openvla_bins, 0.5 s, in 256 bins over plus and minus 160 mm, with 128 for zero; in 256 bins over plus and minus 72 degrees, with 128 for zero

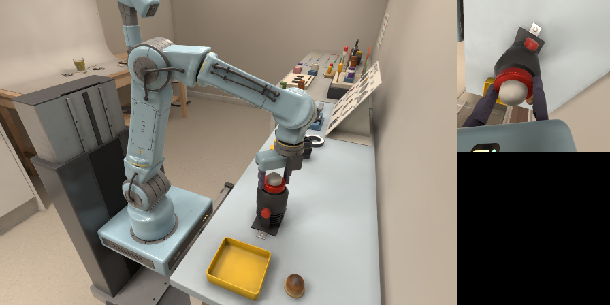R 144 70 652, 0 85 53, 96 -14 23, 58. Camera 538, 0 -85 -53

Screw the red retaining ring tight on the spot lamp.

121 139 110 128 216 182 173
